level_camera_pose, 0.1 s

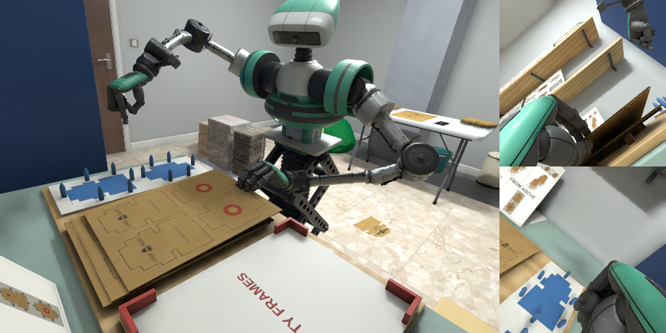R -325 217 743, -5 98 -17, -62 -17 -76, 0, tips 21 44 80, 18 48 125, 6 44 75, -10 40 67, -22 39 60. L 7 349 652, -74 33 -59, 30 94 15, 0, tips 15 -41 123, 21 -55 125, 5 -54 125, -13 -51 122, -28 -52 109. Base. Camera 1279, 3 41 91, 100 -8 0
R419554436495598483438483424000t500500500i500500500m500500500r500500500l500500500 L502587413426533441530594515000t500500500i500500500m500500500r500500500l500500500 B500500500

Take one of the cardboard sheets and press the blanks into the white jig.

Ri499500500m500499501l500501500 L502584414423519439521598504000t502479491i499511496m500505498r501504498l500499500
